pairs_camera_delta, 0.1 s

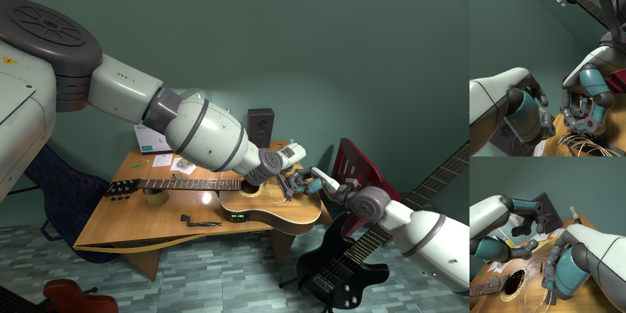R 216 107 673, -88 26 40, 17 -61 77, 0, tips 24 48 133, 28 65 135, 9 54 87. L 221 32 670, 25 32 91, -70 71 -6, 5, tips 24 -40 133, 27 -76 135, 8 -54 93. Base. Head -6 40. Camera 637, 0 -76 -64

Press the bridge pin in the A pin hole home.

R: position x=+1 y=+4 z=+3 thumb thumb_x=+0 thumb_y=+2 thumb_z=-1 index index_x=+0 index_y=-2 index_z=-1 middle middle_x=+0 middle_y=+0 middle_z=-1 | L: position x=+0 y=+0 z=+0 grip=-1 thumb thumb_x=+0 thumb_y=-1 thumb_z=-1 index index_x=+0 index_y=+0 index_z=+0 middle middle_x=+0 middle_y=+0 middle_z=+0 | base forward=+0 left=+0 turn_left=+0.0 | head pan=-0.1 tilt=+0.0
